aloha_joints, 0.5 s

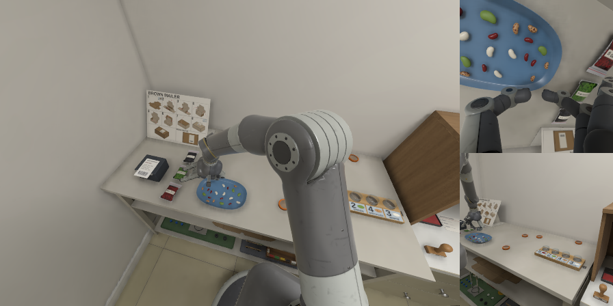R joints -43 35 17 101 -22 37 -61, 385 527 57, 8 23 -97, -47 87 16, 18, tips 0 -22 158, 30 122 159, 0 20 160, -30 121 161. Torso joints 694. Base. Camera 10 195 763, 60 33 -73, 48 -88 0
[-0.758, 0.617, 0.302, 1.767, -0.380, 0.642, -1.059, 0.12, 0.000, -0.022, 0.158, 0.030, 0.122, 0.159, 0.000, 0.020, 0.160, -0.030, 0.121, 0.161, 0.694, 0.000, 0.000, 0.000]

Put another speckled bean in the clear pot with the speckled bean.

[-0.716, 0.704, 0.342, 1.758, -0.409, 0.584, -1.180, 0.13, 0.000, -0.022, 0.159, 0.030, 0.125, 0.157, 0.000, 0.020, 0.160, -0.030, 0.124, 0.157, 0.694, 0.000, 0.000, 0.001]
